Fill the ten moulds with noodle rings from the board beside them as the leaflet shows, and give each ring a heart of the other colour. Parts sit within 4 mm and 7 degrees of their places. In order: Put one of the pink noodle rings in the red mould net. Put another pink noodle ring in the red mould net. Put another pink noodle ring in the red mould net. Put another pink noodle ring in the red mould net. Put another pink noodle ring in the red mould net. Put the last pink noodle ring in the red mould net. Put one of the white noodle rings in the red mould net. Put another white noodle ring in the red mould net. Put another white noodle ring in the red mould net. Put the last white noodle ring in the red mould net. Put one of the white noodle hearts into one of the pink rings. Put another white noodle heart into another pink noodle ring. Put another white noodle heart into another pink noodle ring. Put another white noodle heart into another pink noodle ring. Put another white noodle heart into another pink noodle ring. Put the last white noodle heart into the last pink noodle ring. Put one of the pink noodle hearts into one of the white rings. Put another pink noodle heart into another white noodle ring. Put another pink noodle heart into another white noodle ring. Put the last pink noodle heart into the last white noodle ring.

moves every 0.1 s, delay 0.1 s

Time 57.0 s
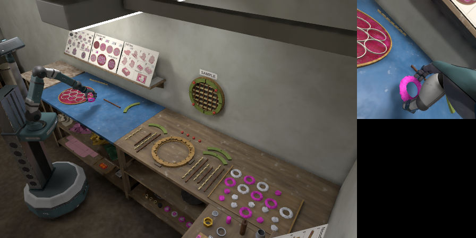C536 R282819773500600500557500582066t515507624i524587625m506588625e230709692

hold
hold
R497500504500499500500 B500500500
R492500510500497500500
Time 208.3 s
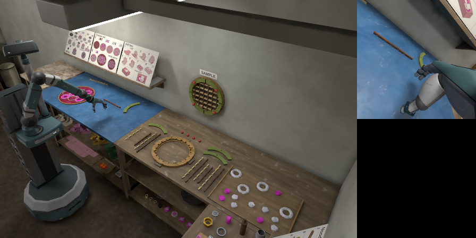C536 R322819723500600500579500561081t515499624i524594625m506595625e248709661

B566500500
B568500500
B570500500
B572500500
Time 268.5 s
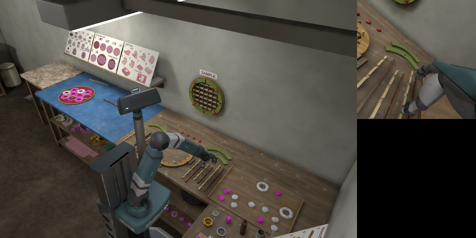C536 R544819557500600500579500562081t515499624i524594626m507595625e470710495

R522502493500504500500
R532502489500506500500
R541502486500507500500
R548503483500508500500
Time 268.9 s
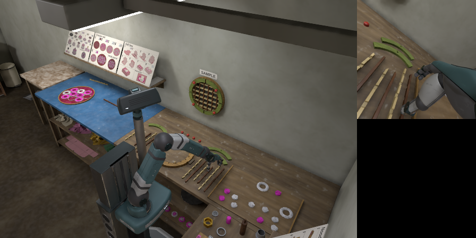C536 R559820553499600500584501554081t515499624i524594626m507595625e477713495

R551504481500508500500
R552503481500507499500
R553503481500507499500
R553503480500507499500
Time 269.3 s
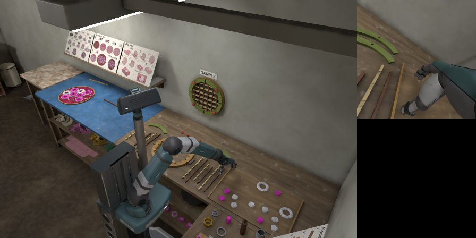C536 R579821547499600500589501546081t515499624i524594626m507595625e489721496

R552504480500507499500
R552503481500506499500
R553503481500506499500
R552504481500506499500
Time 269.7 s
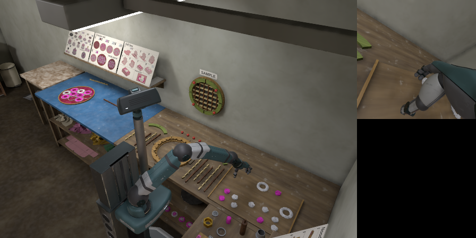C536 R602823539499600500593501537081t515499624i524594626m507595625e502734495

R550505482500505499500
R547506483500504499500
R540508485500504499500
R531508489
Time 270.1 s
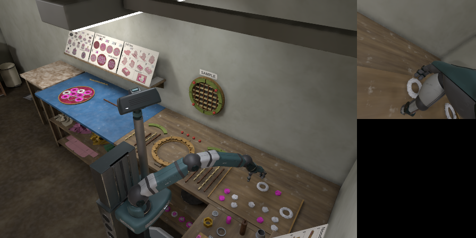C536 R623826532499600500595501530081t515499624i524594626m507595625e514752494

R520508493500502498500
R511507496
R505504498
hold
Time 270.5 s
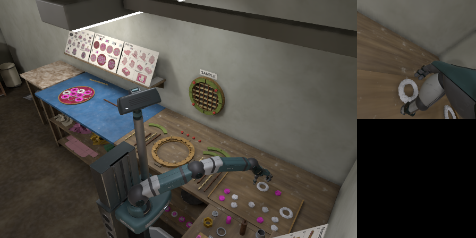C536 R628828531500600500596500529081t515499624i524594626m507595625e517762494

R500500499500500500500
hold
hold
R501501500
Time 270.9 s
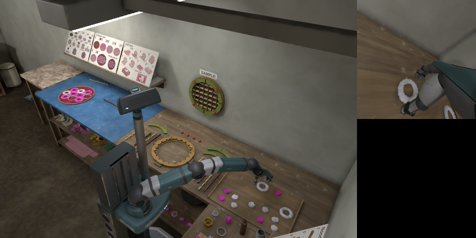C536 R628828531500600500596500529081t515499624i524594626m507595625e517762493

R503503500
R505506499
R506509499
R506512499500501500500
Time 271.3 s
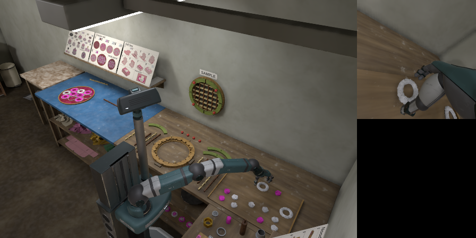C536 R630831530500600500596500529081t515499624i524594626m507595625e519767494

R505515499
R504515499
R503513499
R501509499
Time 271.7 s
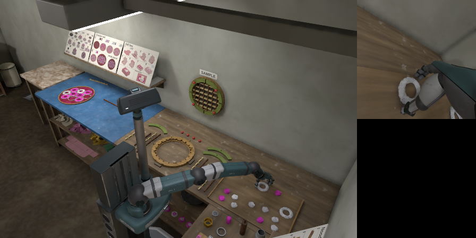C536 R631837530500600500596500528081t515499624i524594626m507595625e520776494

R500505500
R500502500
hold
hold
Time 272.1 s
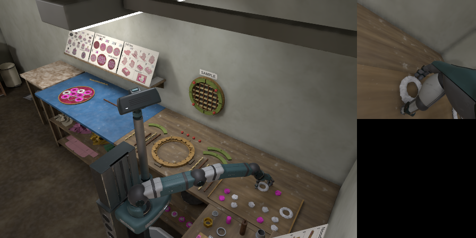C536 R632838530500600500596500528080t515499624i524594626m507595625e520777494

hold
Rt500505500i500497500m500495500
hold
Rt500505500
Rt500505500i500497500m500495500
Rt500505500m500495500
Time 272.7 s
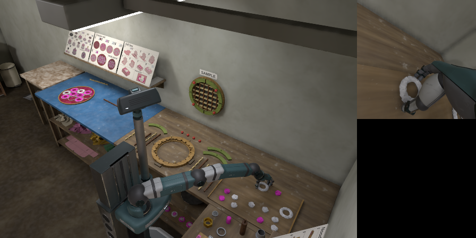C536 R632838530500600500596500528071t515504624i524590626m507590625e520777494

Rt501500500i500497500m499500500
Rt500502500i500501500m500499500
Rt500506500i499500500m500497500
Rt500511500i499498500m500495500
Rt500511500i500496500m500494499
R500497500t500511500i500495500m500493499
R500492500i500495500m500492499
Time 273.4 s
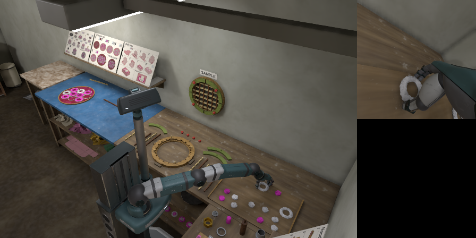C536 R632838530500600500596500528068t515507624i524590626m506590625e520777494

R496484501t500511500i500495500
R490476503500499500500
R479473507500498500500
R466476511500497500500
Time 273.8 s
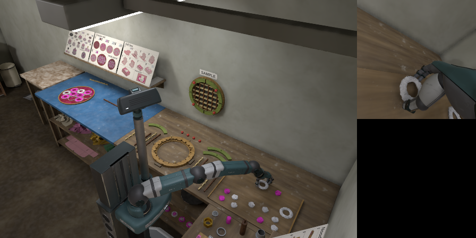C536 R629831531500600500596500529067t515507624i524588626m507589625e517762494

R455480514500496500500
R450486515500496500500
R449492516500495501500
R449495517500495501500
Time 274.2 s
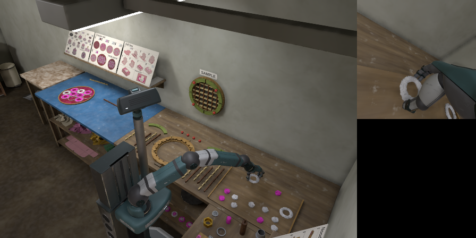C536 R607823537501600500593499535066t515507624i524588626m507588625e504736495

R448497517500495501500
R448497517499494502500
R449497518499494502500
R449498518500494501500
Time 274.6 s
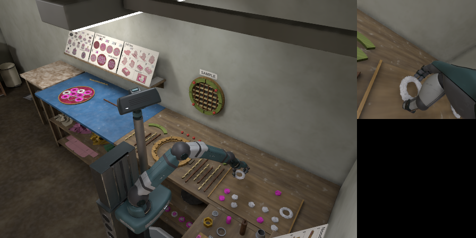C536 R587821543501600500591499542066t515507624i524588626m507588625e492723495

R448498517500493501500
R448497518499493501500
R450497518500493501500
R451498517500493501500
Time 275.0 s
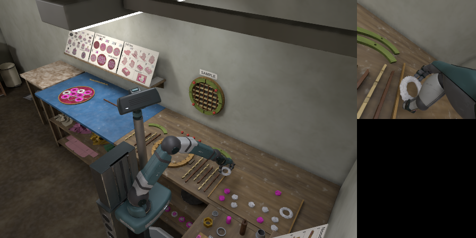C536 R565820549501600500586499551066t515507624i524588626m507588625e479714495

R457498516500493501500
R465498513499494501500
R473499510499495501500
R481499508500497501500
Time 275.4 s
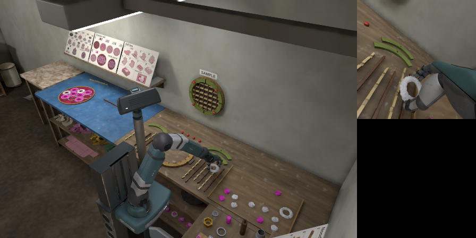C536 R547819555501600500580500560066t515507624i524588626m507588625e472710494

R489499505
R496500503500499500500
R499500501
hold
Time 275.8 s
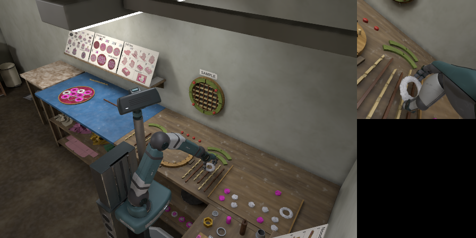C536 R544819556500600500579500561066t515507624i524588626m507588625e470709494

hold
B499500500
B495500500
B489500500
B482500500
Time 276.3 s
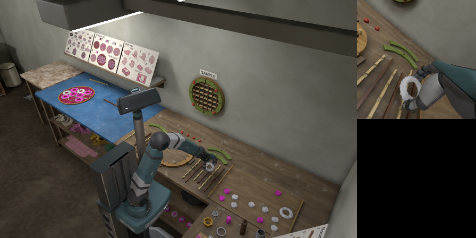C536 R543819557500600500579500561066t515507624i524588626m507588625e468709496

B476500500
B470500499
B465500499
B459500499
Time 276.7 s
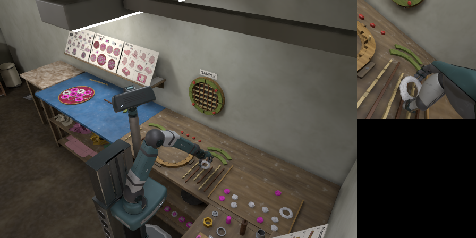C536 R534819563500600500579500561066t515507624i524588626m507588625e458709503

B454500499
B450500499
B446500499
B441500499
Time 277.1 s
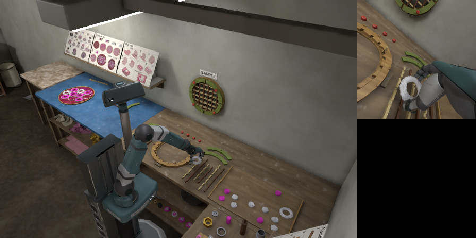C536 R518819575500600500579500561066t515507624i524588626m507588625e441709516

B437500499
B435500499
B432500498
B430500498
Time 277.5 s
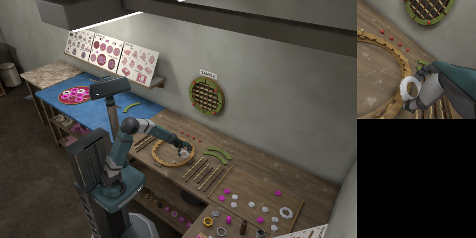C536 R496819592500600500579500561066t515507624i524588626m507588625e419709532

B428500498
B427500499
Rt499510500m500494500 B427500499
B427500498
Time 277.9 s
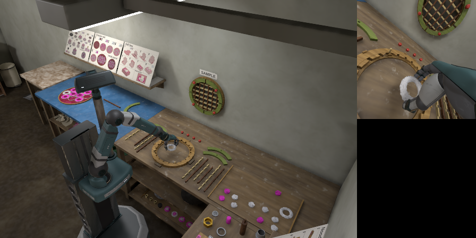C536 R471819610500600500580500560066t515507624i524588626m507588625e394709551

B427500498
B427500498
B429500499
B431500499
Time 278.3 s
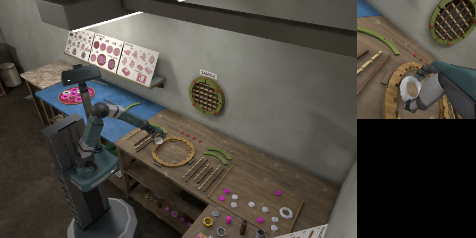C536 R447819629500600500580500560066t514507625i524588626m507589625e369709570

B434500499
B437500498
B440500498
B443500499
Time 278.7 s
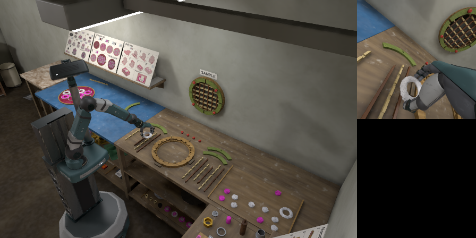C536 R424819646500600500580500560066t514507625i524588626m507589625e347709587

B448500499
B453500499
B458500499
B462500499
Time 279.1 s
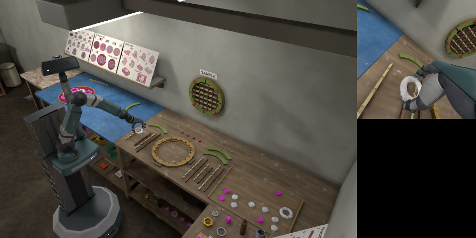C536 R407819659500600500580500560066t514507625i524588626m507589625e330709600

Rt501510500 B468500499
B474500499
B480500500
B486500500
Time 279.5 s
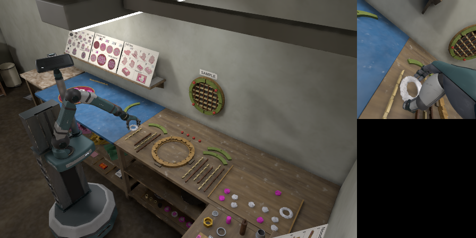C536 R397819667500600500581500559066t514507625i524588626m507589625e321709607

B492500500
B496500500
B495500500
B490500500
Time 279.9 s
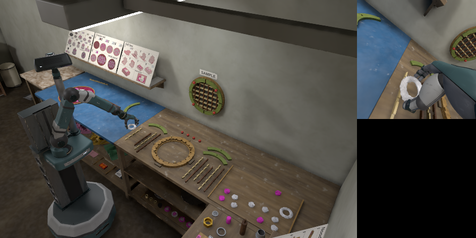C536 R395819668500600500581500559066t515507625i524588626m507589625e319709609

B484500500
B478500500
B472500499
B466500498
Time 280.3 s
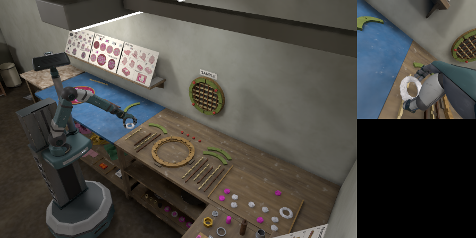C536 R388819673500600500581500559066t515507625i524588626m507589625e311709615

B460500498
B455500497
B451500497
B447500497
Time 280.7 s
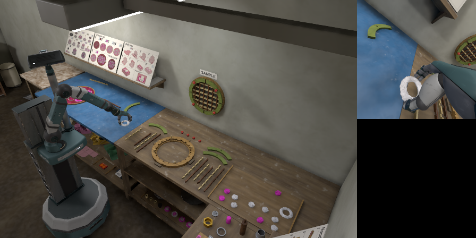C536 R375819684500600500581500559066t515507625i524588626m507589625e297709626

B442500497
B438501497
B435501497
B433500499
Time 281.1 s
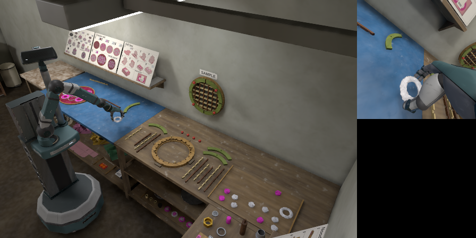C536 R356819698500600500582500558066t515507625i524588626m507589625e276709642

B430500499
B429500497
B427500497
B426500497
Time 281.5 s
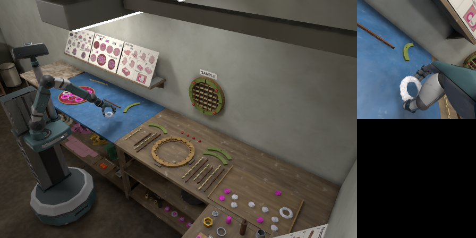C536 R329819720500600500582500557066t515507625i524588626m507589625e252709661

B426500496
B427500496
B428500497
Rt502510500 B429501497
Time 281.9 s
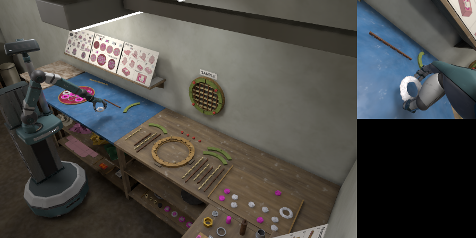C536 R308819736500600500582500557066t515507625i524588626m507589625e228709682

B430501497
B432500498
B436500499
B439500497
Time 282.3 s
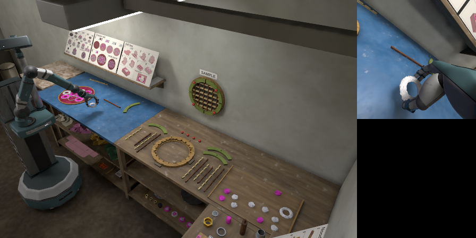C536 R283819757500600500583500556066t516507625i524588626m507588625e205709700

B443500497
B447500498
Rt499510499 B451500498
B456500498
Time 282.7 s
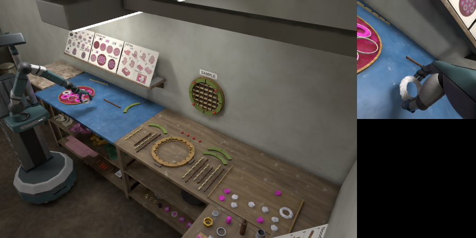C536 R266819771500600500583500555066t516507625i524588626m507588625e188709715

B461500498
B467500498
B472500499
B478500499
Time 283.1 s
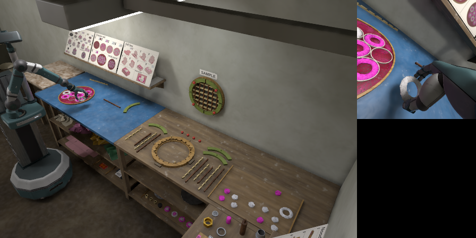C536 R256819780500600500584500555066t515507624i524588626m507588625e176709725

B484500499
B490500500
hold
hold
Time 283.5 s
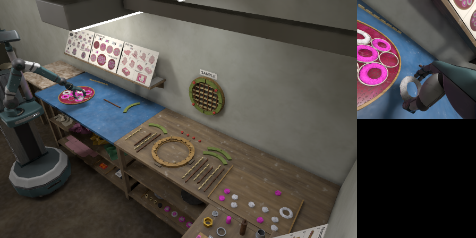C536 R252819784500600500584500555066t515507624i524588626m507588625e173709728

hold
hold
hold
R496500503500499500500
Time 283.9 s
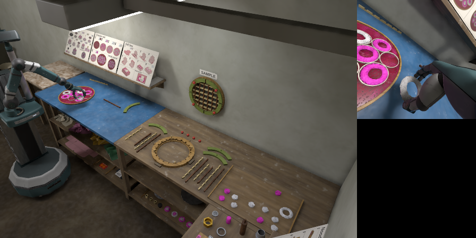C536 R252819784500600500584500555066t515507624i524588626m507588625e173709728

R492501507500498500500
R485502513500496500500
R478504520500494500500
R470505527500492500500
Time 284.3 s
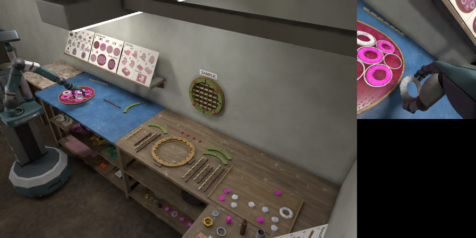C536 R246820789500600500580500560066t515507624i524588626m507588625e171709729

R464505532500490500500
R461506535500489500500
R460507536500489501500
R461508534500490501500
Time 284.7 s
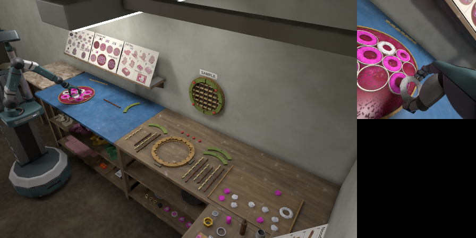C536 R230823802500600500570500572066t515507624i524588626m507588625e167709734

R464508532501490500500
R470509527501492500500
R476510521500494501500
R484509514500496501500
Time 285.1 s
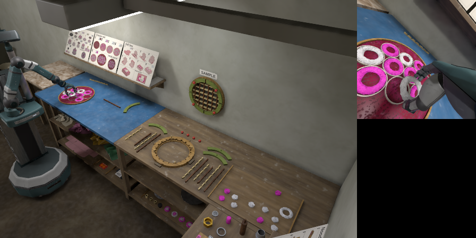C536 R217827813500600500561500579066t515507624i524588626m507588625e165711740

R491507508
R496504503
R498502501
hold
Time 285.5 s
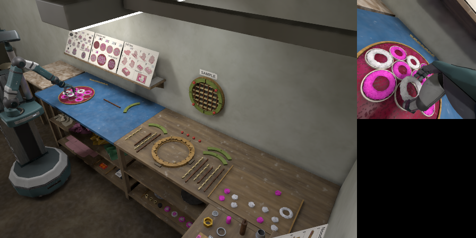C536 R215829815500600500560500580066t515507624i524588626m507588625e165712741

hold
R502505499
R504510499
R505512499500501500500
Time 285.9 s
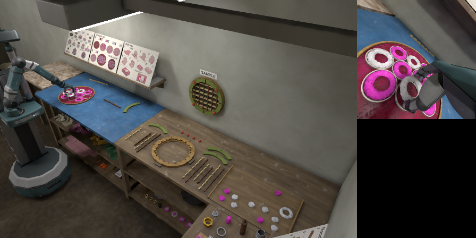C536 R216831815500600500560500580066t515507624i524588626m507588625e166713743

R504512498
R503511498
R502508499
R501505500
